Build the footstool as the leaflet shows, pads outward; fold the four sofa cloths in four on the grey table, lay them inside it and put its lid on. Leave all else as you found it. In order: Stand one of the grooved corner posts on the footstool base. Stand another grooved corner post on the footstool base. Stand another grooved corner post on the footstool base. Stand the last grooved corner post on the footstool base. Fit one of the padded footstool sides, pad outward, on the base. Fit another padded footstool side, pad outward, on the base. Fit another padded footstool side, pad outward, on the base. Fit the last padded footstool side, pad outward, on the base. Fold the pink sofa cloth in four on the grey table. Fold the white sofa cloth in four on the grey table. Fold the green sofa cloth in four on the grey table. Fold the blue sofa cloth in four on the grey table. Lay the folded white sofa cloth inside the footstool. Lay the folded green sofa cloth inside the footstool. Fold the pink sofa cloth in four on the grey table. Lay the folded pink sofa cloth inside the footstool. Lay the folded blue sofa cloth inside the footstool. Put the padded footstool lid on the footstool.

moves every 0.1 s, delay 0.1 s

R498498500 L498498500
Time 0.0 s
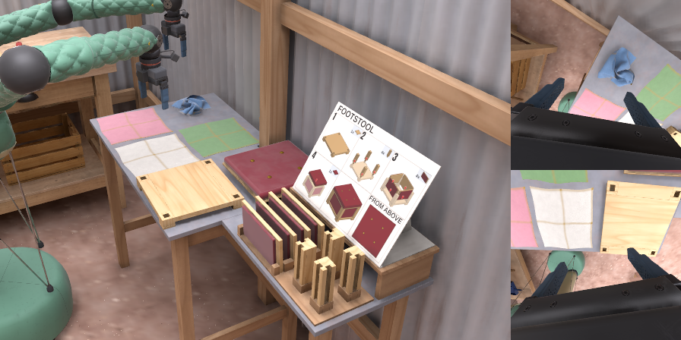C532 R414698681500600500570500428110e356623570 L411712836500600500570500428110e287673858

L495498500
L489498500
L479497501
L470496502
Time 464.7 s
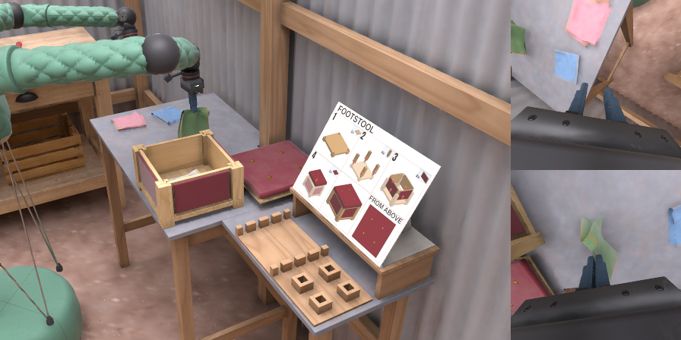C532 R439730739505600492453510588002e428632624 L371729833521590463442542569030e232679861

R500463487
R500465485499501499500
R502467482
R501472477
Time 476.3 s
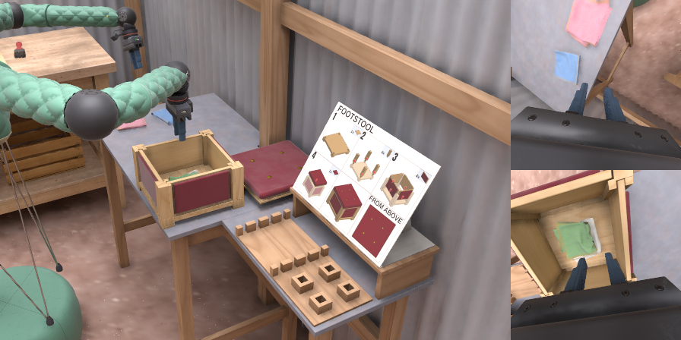C532 R434718665500600500455500589034e403638544 L371729833521590463442542569030e233679861

R479491535e521491534
R478493536501499500500e521493536
R478496535e520493536
R478499535
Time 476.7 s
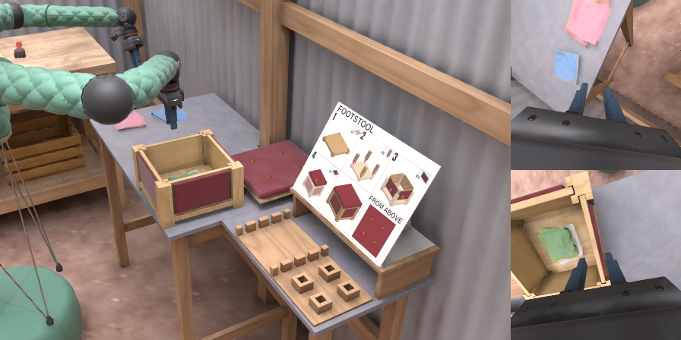C532 R425716680500600500454500589034e411634557 L371729833521590463442542569030e233679861

R478502535
R478504535
R478505534501499500500e517497540
R477506535
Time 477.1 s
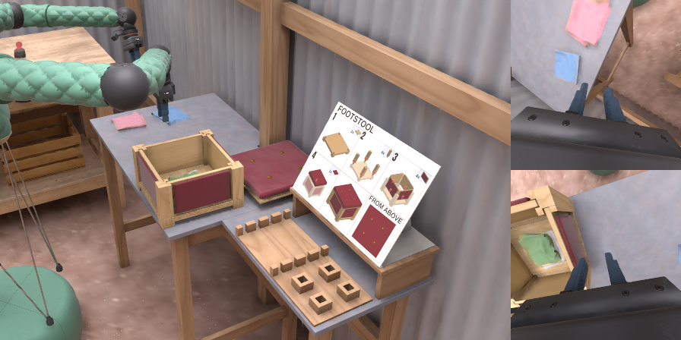C532 R416718695500600500454500589034e418632572 L371729833521590463442542569030e232679861

R478506535501499500500
R479506534
R478507535501499501500e513502545
R477507534
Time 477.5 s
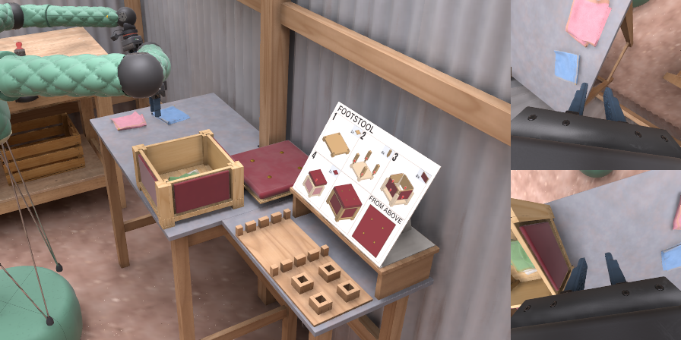C532 R407721711499600501453499588034e423632590 L371729833521590463442542569030e232680861

R478507534
R478506534501500500500
R478506534502499500500
R478507533e506507543
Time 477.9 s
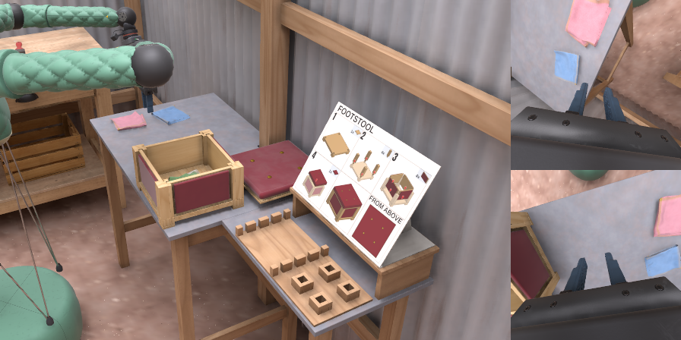C532 R397725727499600502452498588034e427634607 L371729833521590463442542569030e232680861

R479508533e505506544
R479509534e503507547
R479513533501500501500e502512543
R480515531e500514542
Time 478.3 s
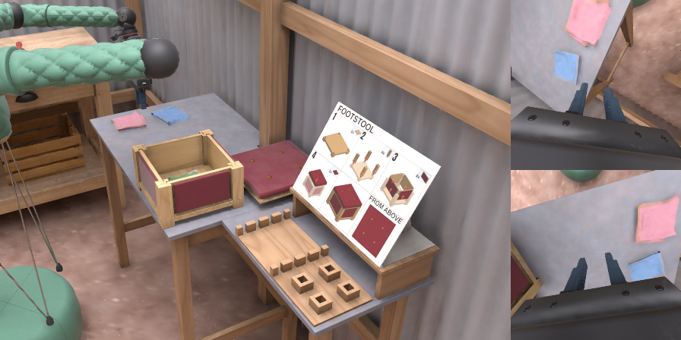C532 R388730742498600503452497588034e428636626 L371729833521590463442542569030e232679861

R482518529
R481522528502499500500
R483523528
R483523527
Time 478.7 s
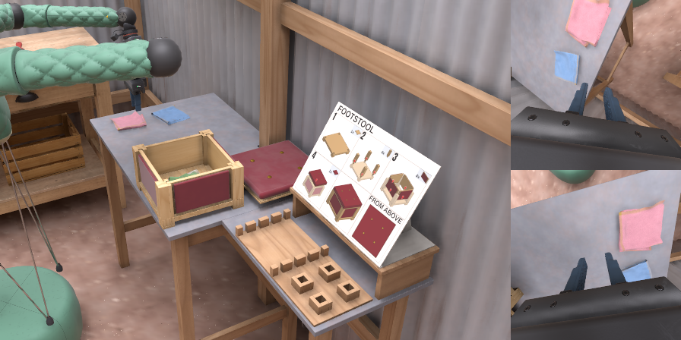C532 R381739754498600504451495587034e427643641 L371729833521590463442542569030e232680861

R482525528501500501500
R484524527502500501500e494520535
R485521523e493518531
R487516519e493518527
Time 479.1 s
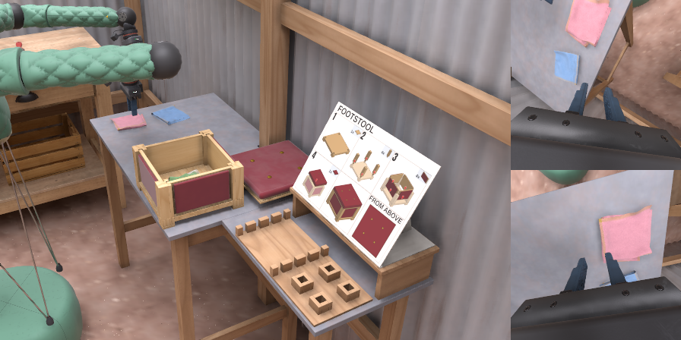C532 R374749766497600505451494587034e425650655 L371729833521590463442542569030e232679861

R490512514e494517521
R494508509501500500500e496510514
Re497508509
R499500500
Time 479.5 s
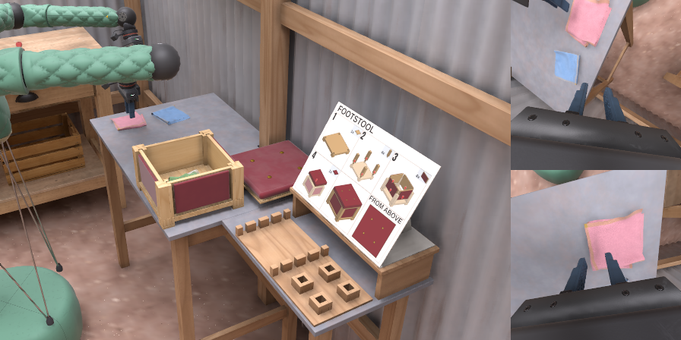C532 R371754771497600506451493587034e423654661 L371729833521590463442542569030e233679861

hold
hold
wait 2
R500498498
hold
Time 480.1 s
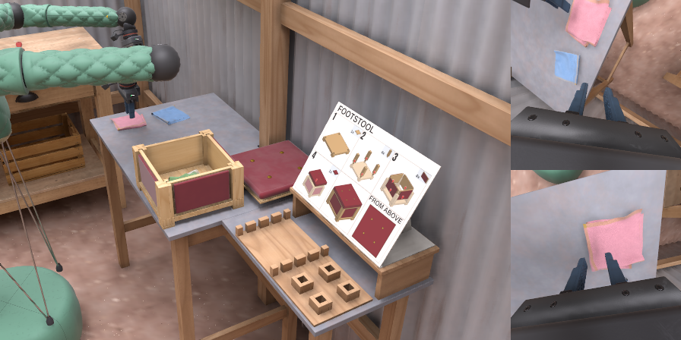C532 R371754771497600506451493587034e423654661 L371729833521590463442542569030e232679861

R500498498
hold
hold
R500502499500501500500
R500507499500502500500
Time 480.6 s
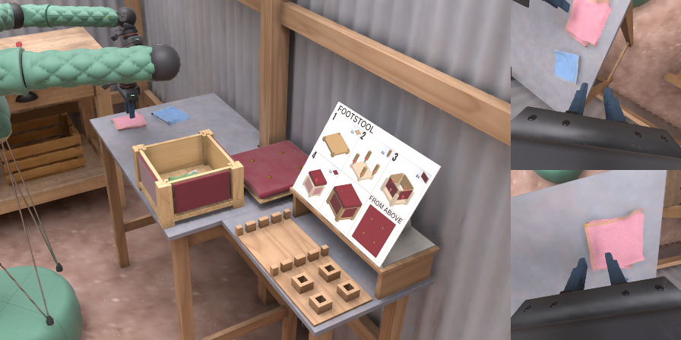C532 R371754771497600506452493587034e423654660 L371729833521590463442542569030e232679861

R500513498501503500500
R500516499501503500500
R500519499501503500500
R500519499501503500500e497513507
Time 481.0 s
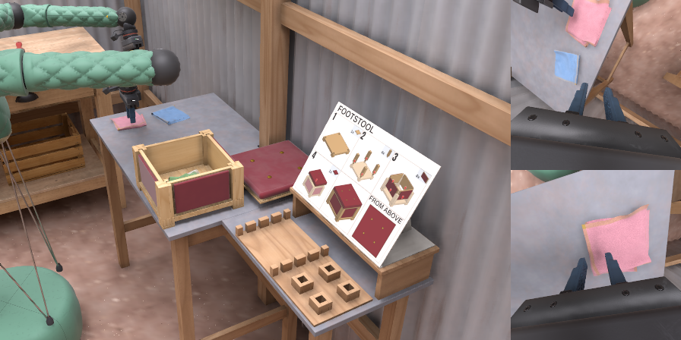C532 R371761771497600507455492589034e423659661 L371729833521590463442542569030e233679861

R501514499500503500500e498510505
R500508499500502500500
R499503499
hold
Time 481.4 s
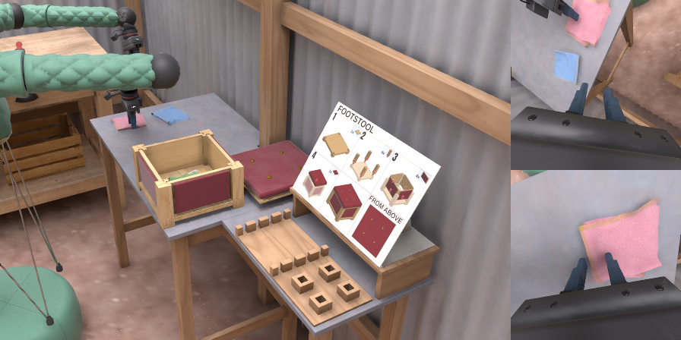C532 R372766771497600507458492591034e423661661 L371729833521590463442542569030e232679861

hold
R499499499
R499501499
R500502499
R500502499
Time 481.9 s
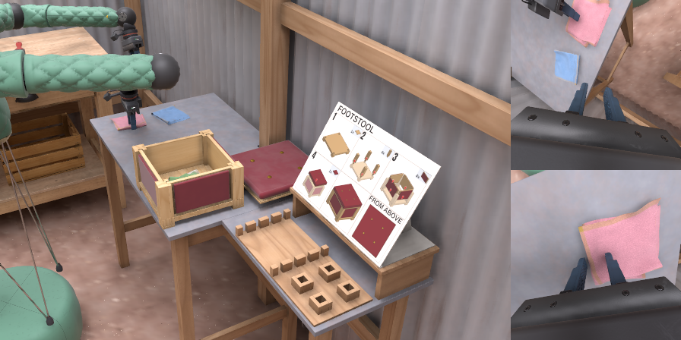C532 R372767771497600507458492591034e423662662 L371729833521590463442542569030e233679861

R499502499
R499502499
R499502499500500500496
hold
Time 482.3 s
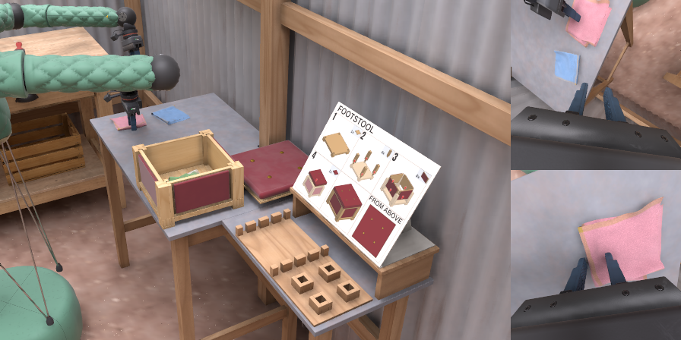C532 R372768771497600507458492591034e422662662 L371729833521590463442542569030e233679861

hold
R499502500
R499502499501500500493
hold
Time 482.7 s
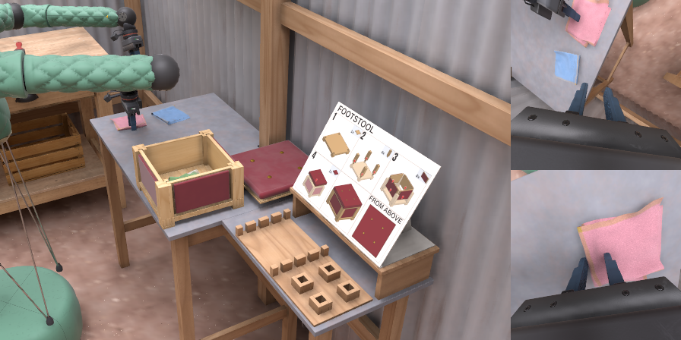C532 R372768771497600507458493591024e422662662 L371729833521590463442542569030e233679861

R499502499501500501493
hold
R499501499501500500493
hold
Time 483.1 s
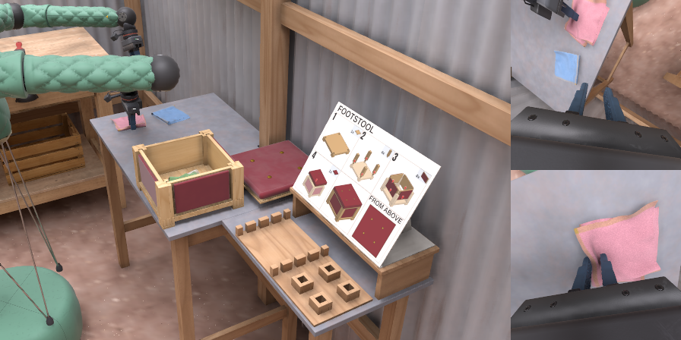C532 R372768771497600508458492590012e422663662 L371729833521590463442542569030e233679861

R500502499500500500496
hold
R500502498500500500495
R500501498500500500495
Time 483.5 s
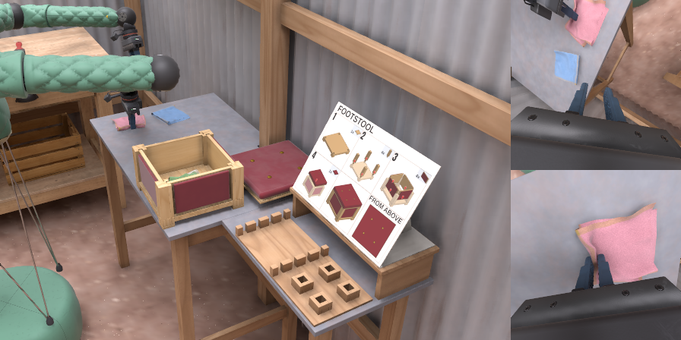C532 R372768771497600508458491590009e422663661 L371729833521590463442542569030e233679861

hold
R499502498
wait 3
R499495499
R499490499
